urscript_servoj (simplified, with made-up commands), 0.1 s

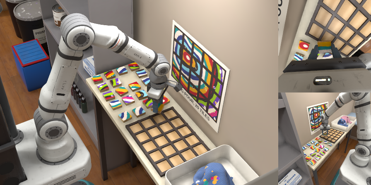R joints 9 16 117 1 47 45, 499 -69 869, 1 1 -100, -82 -58 -1, 43. Torso joints 372. Camera -172 -1079 2057, 37 64 -68, 87 -50 0
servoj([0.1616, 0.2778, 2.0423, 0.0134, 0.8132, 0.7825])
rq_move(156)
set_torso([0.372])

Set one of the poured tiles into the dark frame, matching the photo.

servoj([0.2927, 0.3024, 2.0061, -0.0001, 0.8227, 0.8738])
rq_move(175)
